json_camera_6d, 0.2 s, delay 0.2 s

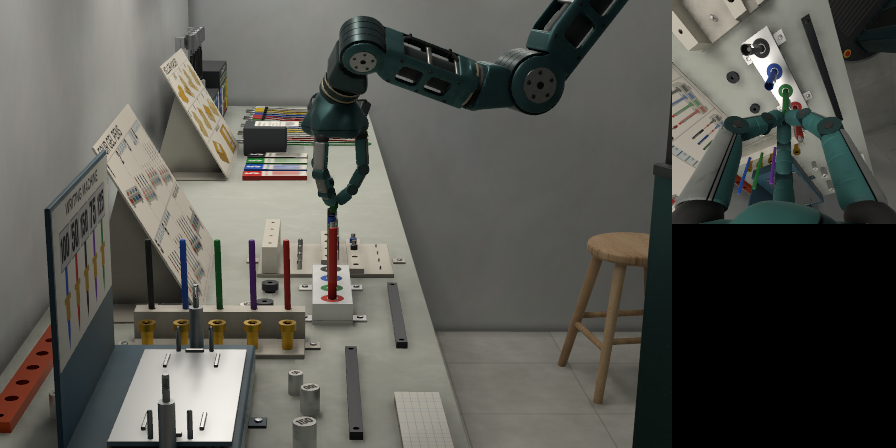R -3 -45 1699, -1 97 25, 53 22 -82, 4, tips 0 -10 152, 9 5 153, -10 6 152. Base. Camera 564, 1 -97 -25
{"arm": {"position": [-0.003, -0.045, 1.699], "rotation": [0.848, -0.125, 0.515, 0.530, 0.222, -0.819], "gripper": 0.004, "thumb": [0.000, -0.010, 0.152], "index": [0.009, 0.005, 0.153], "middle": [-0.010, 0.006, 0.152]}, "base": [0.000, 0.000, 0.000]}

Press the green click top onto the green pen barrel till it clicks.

{"arm": {"position": [-0.005, -0.034, 1.690], "rotation": [0.848, -0.122, 0.516, 0.530, 0.219, -0.819], "gripper": 0.000, "thumb": [0.000, -0.006, 0.150], "index": [0.002, 0.001, 0.150], "middle": [-0.004, 0.003, 0.149]}, "base": [0.000, 0.000, 0.000]}
